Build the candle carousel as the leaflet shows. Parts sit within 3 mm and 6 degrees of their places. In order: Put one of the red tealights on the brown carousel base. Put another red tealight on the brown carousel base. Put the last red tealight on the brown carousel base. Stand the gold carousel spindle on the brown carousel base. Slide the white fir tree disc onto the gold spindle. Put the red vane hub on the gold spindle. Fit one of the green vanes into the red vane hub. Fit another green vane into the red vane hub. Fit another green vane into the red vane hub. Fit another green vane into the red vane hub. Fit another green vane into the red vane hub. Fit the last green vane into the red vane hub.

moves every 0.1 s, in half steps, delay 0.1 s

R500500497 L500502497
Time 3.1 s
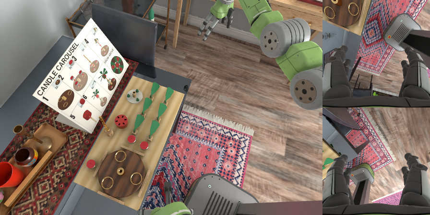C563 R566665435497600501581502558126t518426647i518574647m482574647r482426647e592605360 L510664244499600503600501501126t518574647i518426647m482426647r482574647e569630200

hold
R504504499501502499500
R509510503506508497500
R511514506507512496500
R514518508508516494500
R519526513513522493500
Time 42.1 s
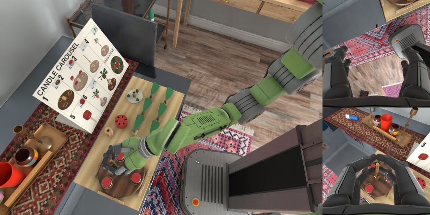C563 R465666282425564482476499597000t518494646i518507646m482512647r482490647e577651328 L494673224498600501569501572126t518574647i518426647m482426647r482574647e567637236

R503516497504500499500
R503522497
R501526499
R501532501
R503534503
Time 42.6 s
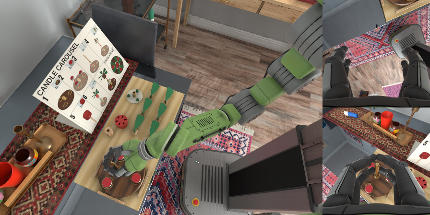C563 R465671282426565483476498597000t518494646i518507646m482512647r482490647e577652328 L494673224498600501569501572126t518574647i518426647m482426647r482574647e567637236

R504522501
R503508500
hold
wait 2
Rt500499499i500500499m500497498r500503498
Rt500490500i500508500m500503499r500495499
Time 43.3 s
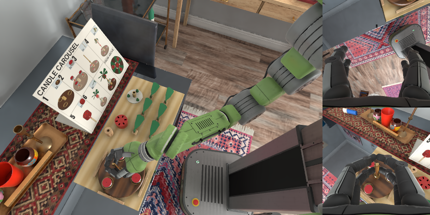C563 R465675282426565483476498597000t518494646i518507646m482512647r482490647e578652328 L494673224498600501569501572126t518574647i518426647m482426647r482574647e567637236

Rt500486501i500513501m500508500r500489500
Rt500487501i500513501m500509500r500489500
Rt500493500
Rm500503500
Rr500499500
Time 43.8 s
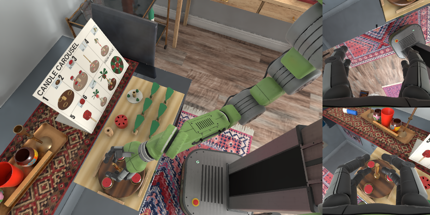C563 R465675282426565483476498597027t518478646i518521647m482521646r482479647e578652328 L494673224498600501569501572126t518574647i518426647m482426647r482574647e567637236

hold
hold
hold
R524494507
R547488515
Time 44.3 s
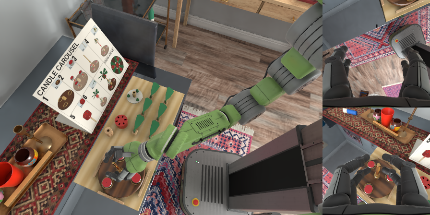C563 R467674282426565483476498597027t518478646i518521647m482521646r482478647e579652329 L494673224498600501569501572126t518574647i518426647m482426647r482574647e567637236

R555486523
R551490531
R544498543500502500500
R535504556
R525512569500504500500
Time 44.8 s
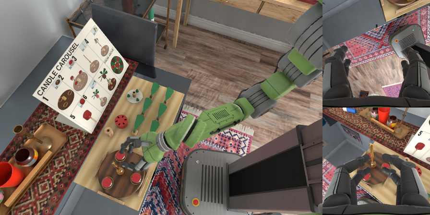C563 R480672292426565484477498597027t518478646i518521647m482521646r482478647e592653336 L494673224498600501569501572126t518574647i518426647m482426647r482574647e567637236

R518518579
R511526589500504500500
R504530596500506500500
R497532598500506500500
R493532596500506500500
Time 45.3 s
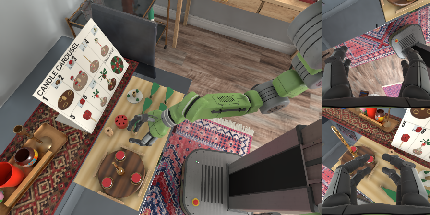C563 R481679316425565486481499598027t518478646i518522647m482521646r482478647e603653339 L494673224498600501569501572126t518574647i518426647m482426647r482574647e567637236

R490534596500506500500
R486536595
R486538595501504501500
R486534595500506503500
R487536593500506500500
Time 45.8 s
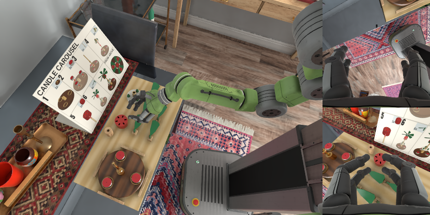C563 R477688342424564489485499599027t518478646i518522647m482521646r482478647e601655335 L494673224498600501569501572126t518574647i518426647m482426647r482574647e567637236

R486536595500506500500
R486536595500506500500
R485534592500506500500
R487532585
R490530574501504501500
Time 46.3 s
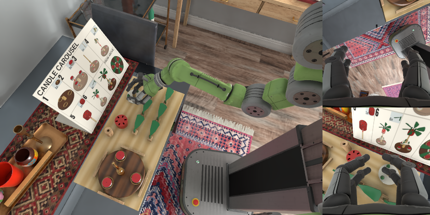C563 R473697368424564491488500599027t518478646i518522647m482521646r482478647e590657338 L494673224498600501569501572126t518574647i518426647m482426647r482574647e567637236

R495534548
R497534525
R502522510501502499500
R501506501
hold
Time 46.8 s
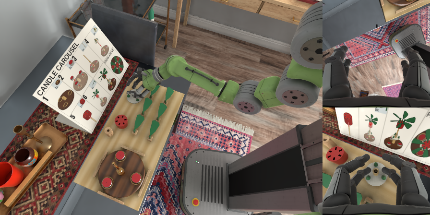C563 R472703375424564493490500600027t518478646i518522647m482521646r482478647e586657341 L494673224498600501569501572126t518574647i518426647m482426647r482574647e567637236

hold
hold
hold
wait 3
R501516499
R501530499
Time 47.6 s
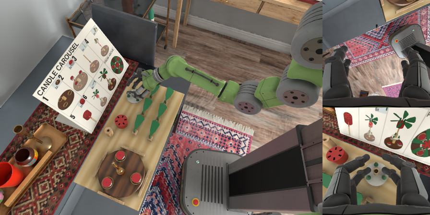C563 R472704375424564493490499600027t518478646i518522647m482521646r482478647e586657341 L494673224498600501569501572126t518574647i518426647m482426647r482574647e567637236

R503524500
hold
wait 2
Rt500504500i500494500m500495500r500505500
hold
Rt500504500i500494500m500495500r500505500
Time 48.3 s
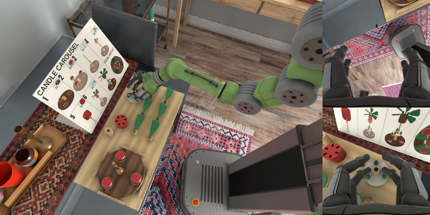C563 R472707375424564493490499600023t518480646i518519647m482519647r482481647e586658341 L494673224498600501569501572126t518574647i518426647m482426647r482574647e567637236

Rt500504500m500496500r500504500
Rt500506498i500490496m500491497r500509497
Rt500513495i500480491m500481492r500520492
Rt500516492i500476487m500475487r500526487
Rt500509496i500486493m500479490r500522490
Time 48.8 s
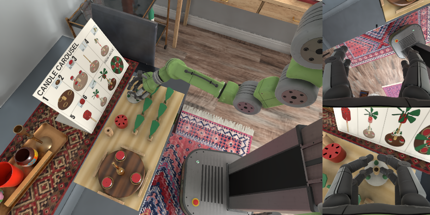C563 R472707375424564493490499600000t518491643i518504642m482514646r482486646e586658341 L494673224498600501569501572126t518574647i518426647m482426647r482574647e567637236

R500490497t500494504i500511505m500500501r500499501
R501468493500498500500t500493503i500512505
R500446480500494500500
R498432459499490501500t500498501r500501500
R498428439499486501500m500498500
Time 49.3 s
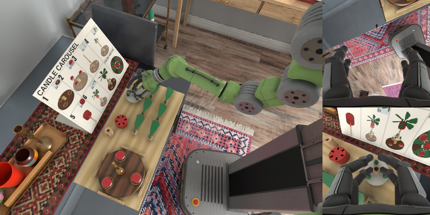C563 R472699372424564491488499599012t518485646i518513646m482516647r482484647e588656340 L494673224498600501569501572126t518574647i518426647m482426647r482574647e567637236

R496432426500482500500r500502499
R493436418500478500500m500497499
R493442412500478500500r500503499
R495444411500478500500
R495446411500478500500m500497499r500503499
